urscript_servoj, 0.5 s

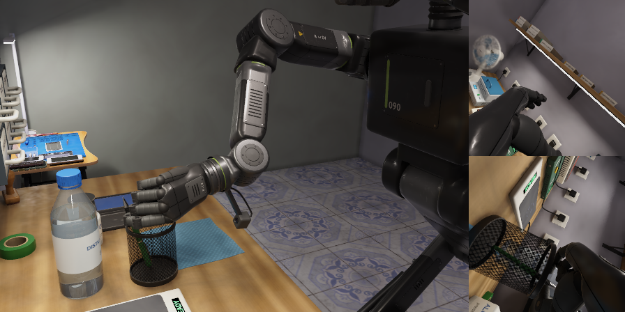R joints 108 -8 -142 73 -164 56 -124, 700 23 116, 85 -48 -23, 50 87 3, 11, tips 17 28 107, 18 63 108, 6 44 66, -10 42 57, -22 41 52. L joints 108 52 -64 132 32 -101 150, 496 209 477, 90 -40 -17, -41 -90 -10, 96, tips 15 12 123, 21 -106 124, 4 -106 125, -13 -107 122, -28 -104 102. Torso joints 238. Camera 797 669 433, -39 -86 -33, -91 41 1
servoj([1.8892, -0.1395, -2.4774, 1.2754, -2.8641, 0.9788, -2.1620]) # right
rq_move(226) # right
set_thumb([0.017, 0.028, 0.107]) # right
set_index([0.018, 0.063, 0.108]) # right
set_middle([0.006, 0.044, 0.066]) # right
set_ring([-0.010, 0.042, 0.057]) # right
set_little([-0.022, 0.041, 0.052]) # right
servoj([1.8886, 0.9129, -1.1152, 2.3041, 0.5619, -1.7709, 2.6163]) # left
rq_move(0) # left
set_thumb([0.015, 0.012, 0.123]) # left
set_index([0.021, -0.106, 0.124]) # left
set_middle([0.004, -0.106, 0.125]) # left
set_ring([-0.013, -0.107, 0.122]) # left
set_little([-0.028, -0.104, 0.102]) # left
set_torso([0.238])

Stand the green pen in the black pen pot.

servoj([1.9104, -0.1299, -2.4564, 1.3135, -2.8546, 0.9996, -2.1788]) # right
rq_move(217) # right
set_thumb([0.017, 0.026, 0.107]) # right
set_index([0.018, 0.067, 0.108]) # right
set_middle([0.006, 0.044, 0.073]) # right
set_ring([-0.010, 0.040, 0.065]) # right
set_little([-0.021, 0.039, 0.060]) # right
servoj([1.8870, 0.9131, -1.1163, 2.3053, 0.5604, -1.7708, 2.6176]) # left
